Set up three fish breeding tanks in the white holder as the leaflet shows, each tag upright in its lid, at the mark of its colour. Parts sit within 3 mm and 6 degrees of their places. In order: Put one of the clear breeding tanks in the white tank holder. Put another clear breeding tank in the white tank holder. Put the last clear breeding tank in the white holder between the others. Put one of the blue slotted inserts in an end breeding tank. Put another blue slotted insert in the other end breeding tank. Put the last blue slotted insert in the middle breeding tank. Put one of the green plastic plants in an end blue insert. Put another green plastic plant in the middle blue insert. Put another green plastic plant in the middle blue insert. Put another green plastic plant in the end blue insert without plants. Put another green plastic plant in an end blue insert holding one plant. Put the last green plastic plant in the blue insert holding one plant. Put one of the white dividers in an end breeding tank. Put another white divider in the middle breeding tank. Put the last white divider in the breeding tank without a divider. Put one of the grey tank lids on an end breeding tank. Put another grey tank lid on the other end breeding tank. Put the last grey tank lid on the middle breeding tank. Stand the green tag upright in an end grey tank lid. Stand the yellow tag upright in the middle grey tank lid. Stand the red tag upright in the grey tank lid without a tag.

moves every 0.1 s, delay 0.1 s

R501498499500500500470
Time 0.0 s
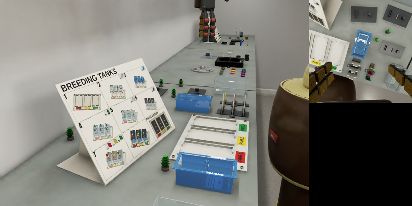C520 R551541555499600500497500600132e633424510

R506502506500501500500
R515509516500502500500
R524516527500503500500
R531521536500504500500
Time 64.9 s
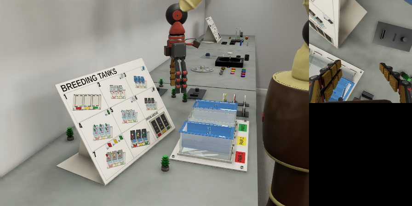C520 R514584533501600499468501595097e595448532

R444499532500471502500
R444499532500471501500
R444500532501472501500
R444500532501473502500
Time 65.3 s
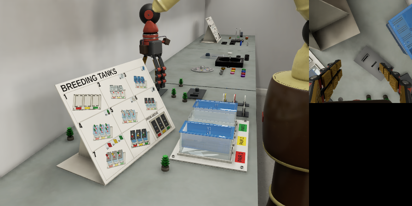C520 R489584546502600499431502572097e578461539

R444502531500474502500
R445505531500476502500
R450511529501480502500
R457516524501484502500
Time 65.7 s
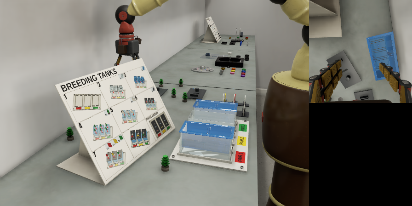C520 R465587559502600499410502543097e562482545

R471520516500489502500
R484521509500493502500
R495513504
R500503500501499502500
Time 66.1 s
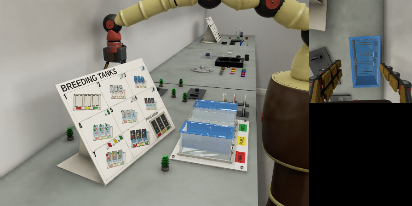C520 R455596564501600499405501532097e556497548

hold
hold
hold
hold
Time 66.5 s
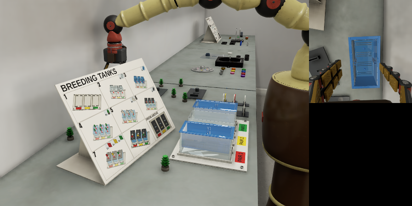C520 R455595564500600500405500532097e556497548

R498505503
R494511506
R496517505
R499516503499500501500
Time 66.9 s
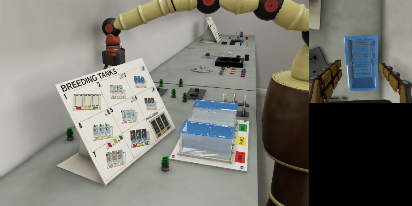C520 R453600565500600500405500532097e554503549

R501509501
hold
hold
hold
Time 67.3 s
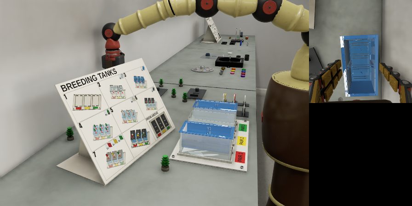C520 R452603565499600499405500532097e553504549

hold
R503498500
R504498500
hold
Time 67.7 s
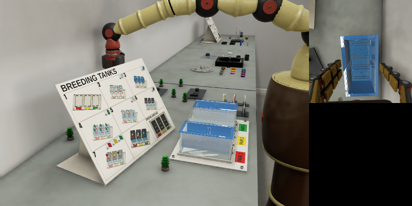C520 R453603565499600499405500532097e554504549

hold
hold
R502498501500500500487
hold
hold
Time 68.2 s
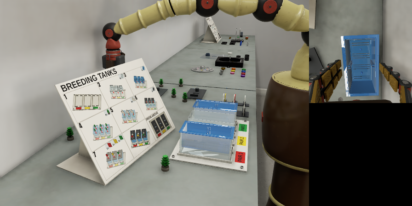C520 R453603565500600499405500532097e554504549

hold
hold
hold
hold
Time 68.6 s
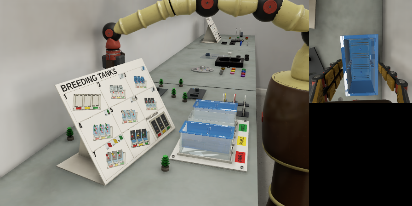C520 R453603565500600499405500532089e554504549

R503498500500500500494
hold
hold
hold
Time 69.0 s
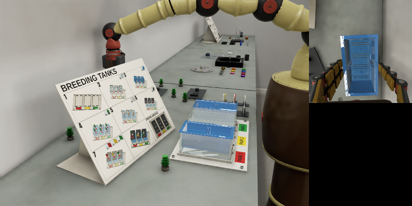C520 R453603565500600499405500532089e554504549

R511487500
R521477498500501500500
R533469495500507501500
R544472490500513500500
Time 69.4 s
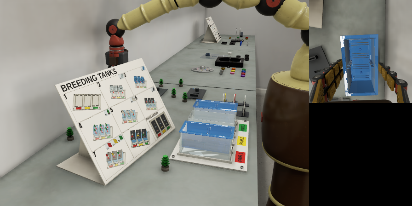C520 R461596564499600500407499536089e560489548

R550474484500520499500
R551476479500527498500
R552477475499532498500
R552477472499534498500
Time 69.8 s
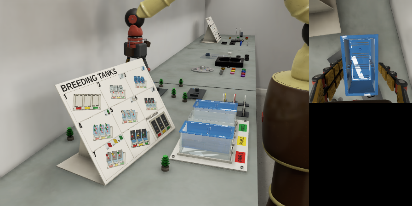C520 R483587556498600500427499568089e575465543

R552477471499536498500
R552477471499538498500
R551479469499538498500
R549480468499537499500
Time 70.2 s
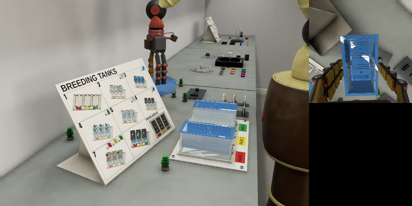C520 R505578544498600500474500596089e593449537

R548482464499534499500
R547484461499532499500
R544487458499527498500
R540490455499521498500
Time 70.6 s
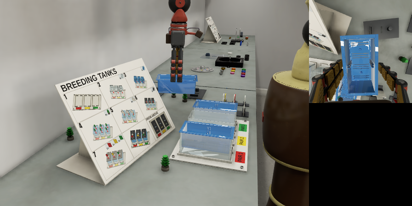C520 R525572528498600500520501598089e610439530

R536495451499512499500
R532499447
R528503445499501499500
R524506444
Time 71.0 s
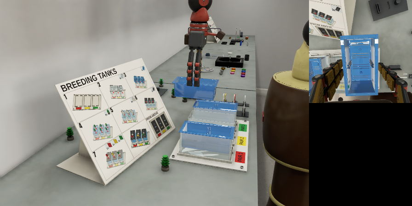C520 R540572506498600500531501595089e619435522

R521508448
R518509455
R514510467
R509510479
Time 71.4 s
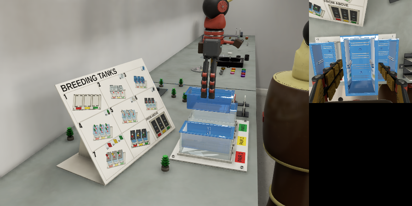C520 R548577487499600500531501595089e620436515

R504507489499500500500
hold
hold
hold
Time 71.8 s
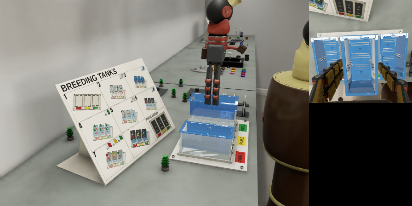C520 R549579484499600499531501595089e619437514

hold
hold
hold
R500498500
hold
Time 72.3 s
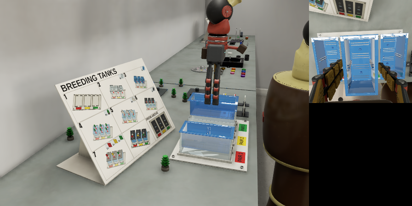C520 R549579484499600499531501595089e619437514

hold
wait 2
R502500501
R502506501
R501512501
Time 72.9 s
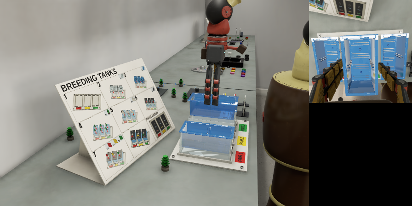C520 R549581484499600499531501595089e618438513

R501517500
R501520500
R501522500
R502521501
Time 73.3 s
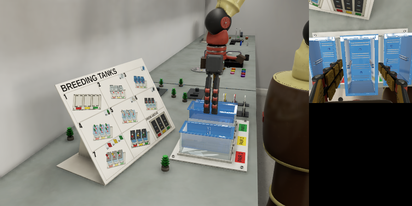C520 R549590484500600499531501595089e613442511

R501515501
R501510501
R502504501
R502500501
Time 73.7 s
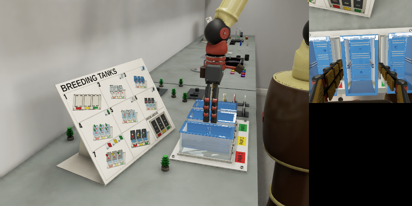C520 R548596484499600499531501595089e610444510

hold
hold
R501499500500500500512
hold
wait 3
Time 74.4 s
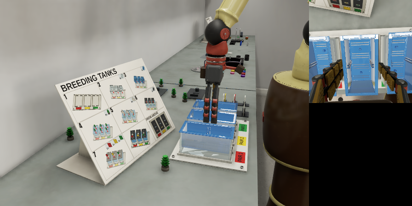C520 R549596484499600499531501595092e609445510

hold
hold
hold
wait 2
R499485499
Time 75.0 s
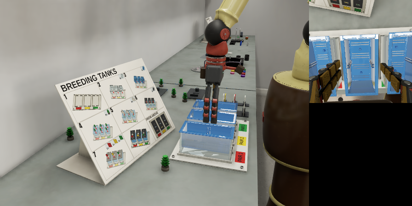C520 R549596484499600499531501595101e609445510

R497473496
R490470488
R483476480
R472485469
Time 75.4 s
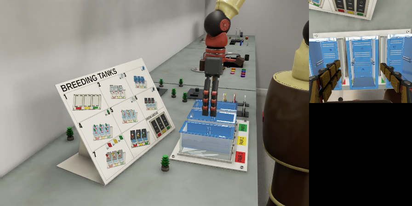C520 R545586480499600499531501595101e612442509

R465494462
R462500458
R462501458500499500500
R464500458
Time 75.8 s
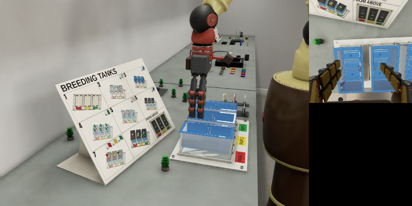C520 R530584463500600500531500595101e601450499

R464500459
R463502459
R464506460
R470513466500500501500
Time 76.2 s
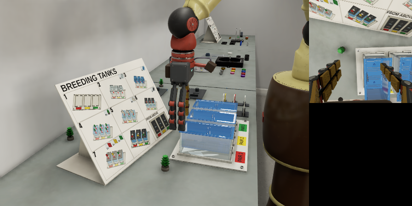C520 R514586444500600500530500595101e589462488

R478520475
R488523487
R496520495
R500511500
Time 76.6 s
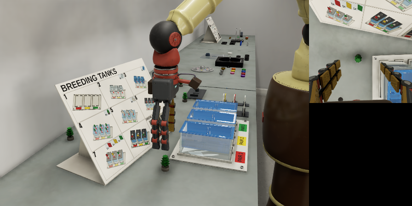C520 R506595434501600501530499595101e583473482

hold
Re493504496
hold
hold
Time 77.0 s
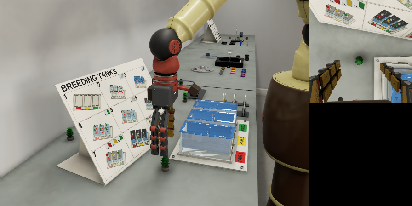C520 R506597434500600501530500595101e583473482

R501505498499500500460
R501511497499500500460
R501518498500500500460
R501519499
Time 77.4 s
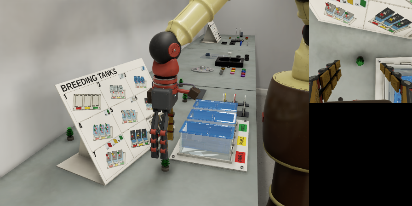C520 R505601433500600500530500595100e581477481

R502517500500500500460
R502511501499500501460
R502505501499500501460
R502500501500500501462
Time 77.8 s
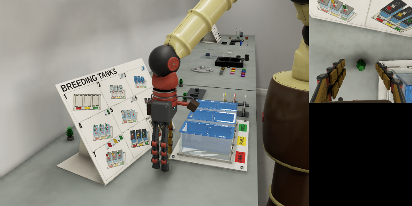C520 R505608433500600500530500595074e580480480

hold
R501498500500500500500
hold
hold
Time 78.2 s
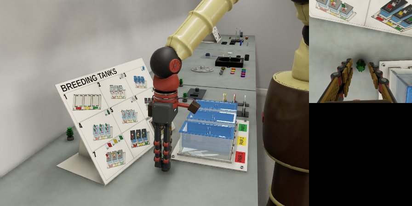C520 R505608433500600500530500595036e580480480

hold
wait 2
R502497501
hold
hold
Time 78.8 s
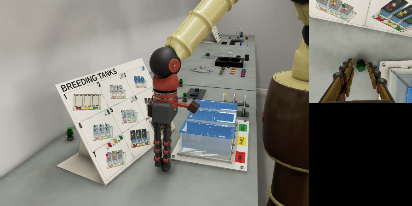C520 R505608433500600500530500595036e580480480

hold
R501498501500500500474
hold
hold
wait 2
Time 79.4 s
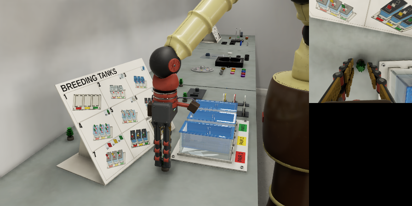C520 R505608433500600500530500595035e580480480

hold
hold
hold
hold
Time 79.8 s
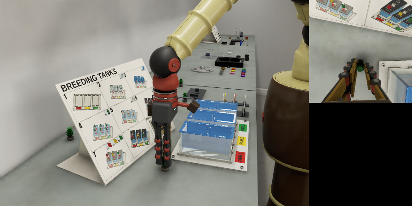C520 R505608433500600500530500595018e580480480

hold
hold
hold
R505484502
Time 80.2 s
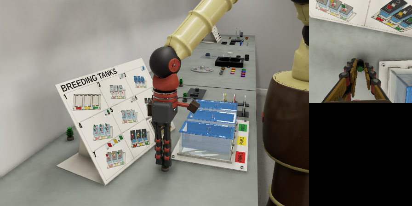C520 R505608433500600500530500595018e580480480

R509469504
R520457509
R533456515
R543460519
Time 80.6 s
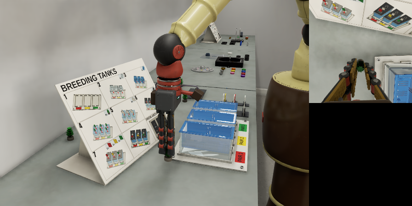C520 R509598435499600500530501595018e585470483

R549465521500500499500
R551468522
R550469522
R547476521
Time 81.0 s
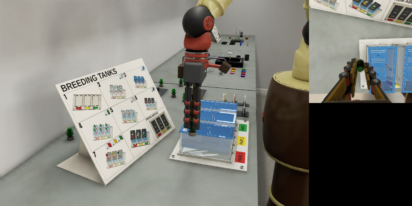C520 R531581445498600499530502595018e605448494

R542484518
R533501514
R523518510500500499500
R513533506
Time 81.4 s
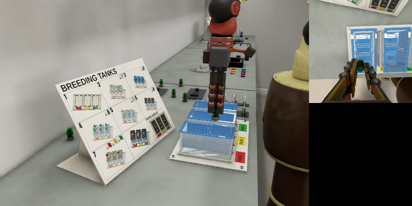C520 R547578452499600499530501595018e614442499

R506539503
R503534502
R502523501
R503509501
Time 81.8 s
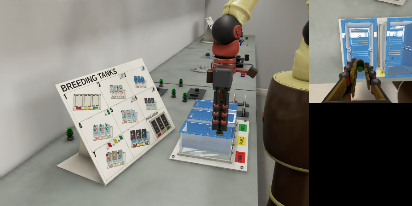C520 R549594453500600499530501595018e608448495

R503501501
hold
hold
hold
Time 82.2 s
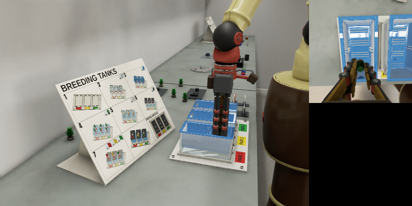C520 R549595453499600499530501595018e608449495

hold
R500498501
hold
R501499501
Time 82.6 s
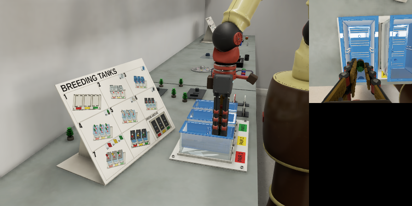C520 R549595453500600499530501595018e608449495

hold
hold
hold
R502498500500500501500
R502499499
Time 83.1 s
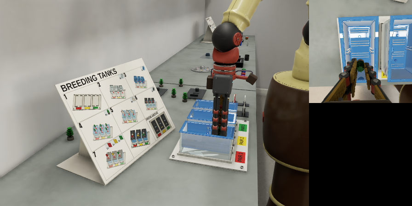C520 R549596453499600499530501595018e608449495

R502500499
R501501500
R501502501
R501503501
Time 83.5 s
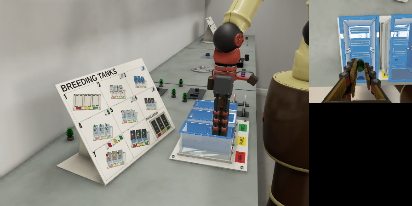C520 R549596453499600499530501595018e607449494

R502503501
R502503500
R501503500
R501503501
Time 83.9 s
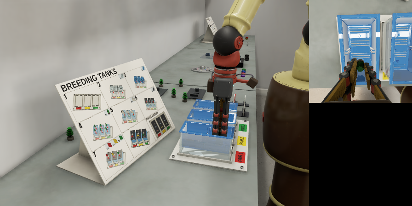C520 R549599453499600499530501595018e606451493

R501502501
hold
hold
hold
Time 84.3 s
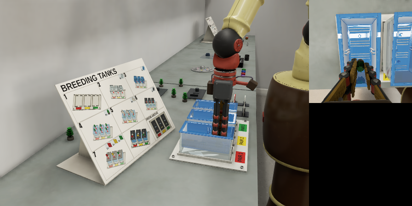C520 R549600453499600499530501595018e606451493

hold
hold
hold
hold
R501498501500500500510
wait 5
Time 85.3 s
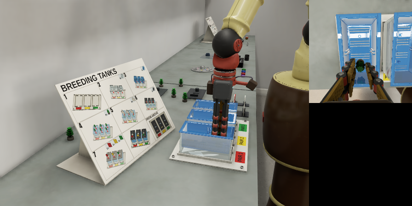C520 R549600453499600499530501595028e606451493

hold
hold
R502483500
R501468502
R500461510
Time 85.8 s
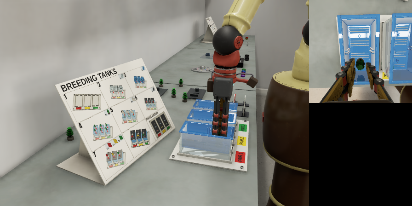C520 R549593453499600499530501595028e609447495

R500466522
R497474538
R495483553
R495491562
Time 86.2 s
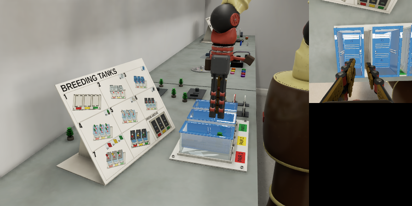C520 R548583465499600498530502595028e614442503

R496496564
R496499565
R496501565
R496502565
